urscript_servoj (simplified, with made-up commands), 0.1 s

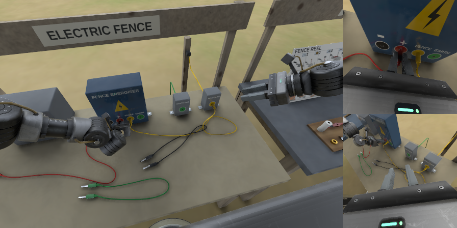R joints 26 94 -32 125 -30 15 -102, 455 -372 300, 51 64 -57, 79 -62 0, 30. L joints 80 14 -127 95 -27 -66 -29, 627 113 58, 83 -1 -56, -2 -100 0, 12. Torso joints 839. Base. Camera 121 -19 681, 62 -16 -76, -25 -97 0
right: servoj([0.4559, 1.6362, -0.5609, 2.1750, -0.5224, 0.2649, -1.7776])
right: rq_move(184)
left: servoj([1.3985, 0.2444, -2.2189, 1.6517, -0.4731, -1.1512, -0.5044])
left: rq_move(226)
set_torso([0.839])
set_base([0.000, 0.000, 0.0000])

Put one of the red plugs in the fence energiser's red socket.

right: servoj([0.4593, 1.6188, -0.5492, 2.1652, -0.5462, 0.2648, -1.7800])
left: servoj([1.4103, 0.2259, -2.2433, 1.5845, -0.4306, -1.0984, -0.5234])
left: rq_move(255)
set_base([0.000, 0.000, -0.0005])
